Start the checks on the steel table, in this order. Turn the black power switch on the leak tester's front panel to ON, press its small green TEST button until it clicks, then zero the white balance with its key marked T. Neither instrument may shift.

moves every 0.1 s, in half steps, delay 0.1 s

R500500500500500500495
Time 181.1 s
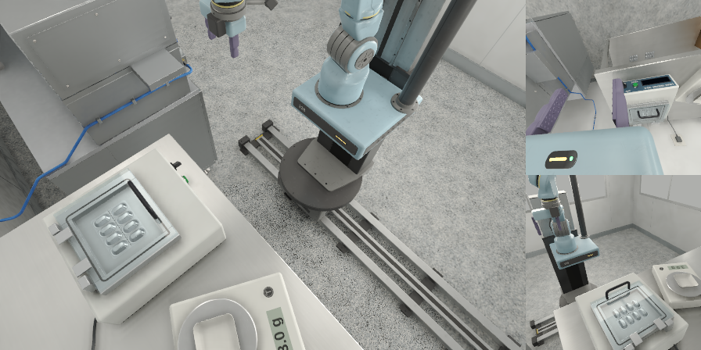C561 R485616393500600499565500424072e553552435

R495510493503500506500
R487526482508498513487
R480546470515496520500
R472558461520496528489
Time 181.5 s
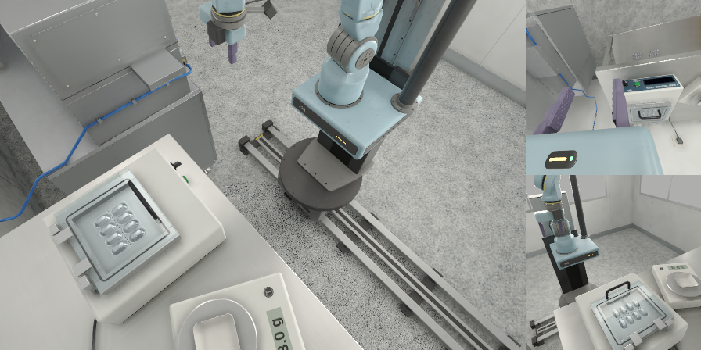C561 R483619390493600504565507424058e552552434

R470564456520496532500
R471566453520494532490
R472564457520494532500
R470562458521494533492
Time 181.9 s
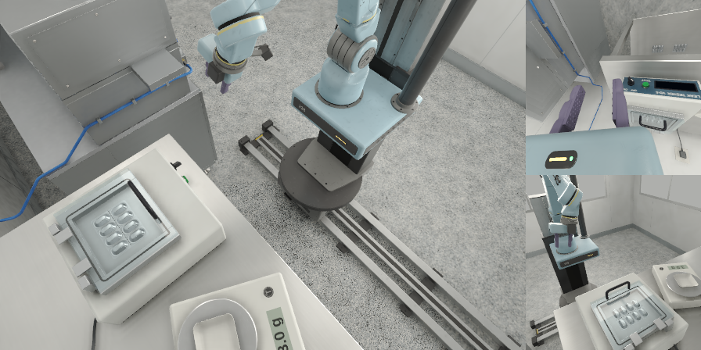C561 R477633381471594518563533430042e546554426

R470562458519494534500
R472560455515492532497
R471560453507488533500
R471562451499482535497
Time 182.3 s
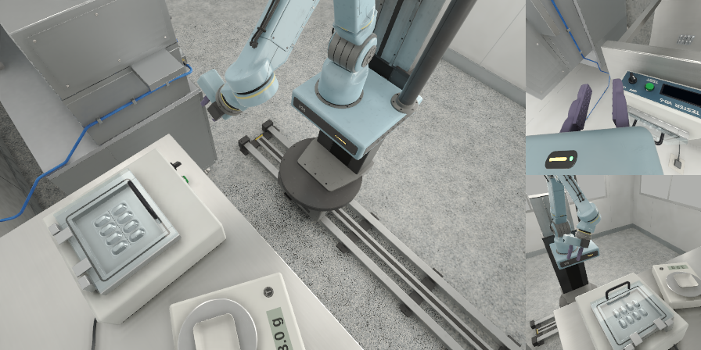C561 R470646372448581527556556438033e539559412

R471560451494480533500
R473558453494478531497
R472554457494478529500
R469552464494480527500
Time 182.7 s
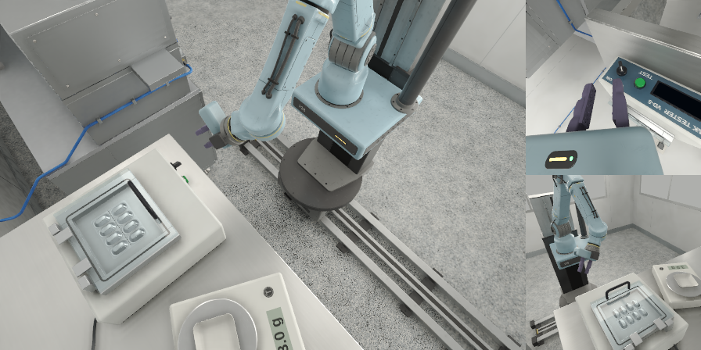C561 R464659361427567515550567445027e537566399

R464548475493484523500
R460538485492488515500
R467522496495492507500
R482510502498496502497
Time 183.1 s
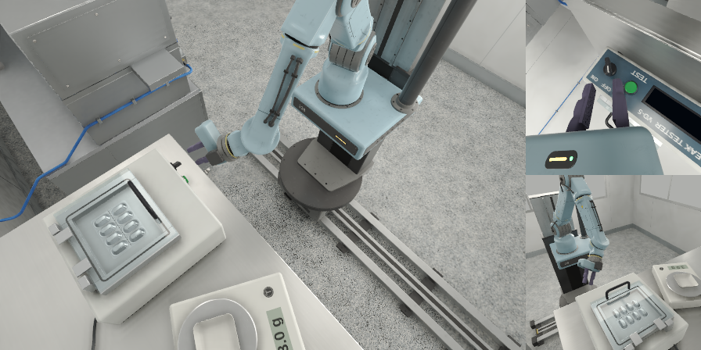C561 R456668356418557503546571446027e533574389

hold
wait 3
R498500500
R490504499
R482510500500500502500
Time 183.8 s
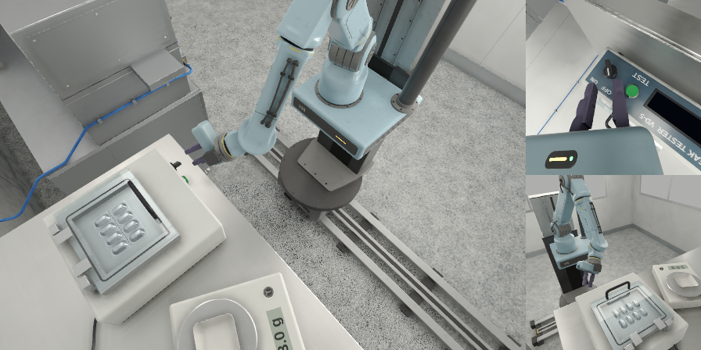C561 R455669356417556502547571447024e531575389

R474514500
R470516500
R468518502
R470520500
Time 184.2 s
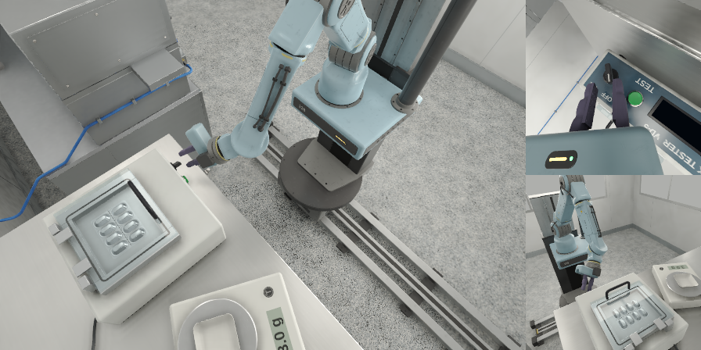C561 R451671356417555502546571447024e527578387

R476516501
R482510500498500500495
R488504504
R492500503500500500485
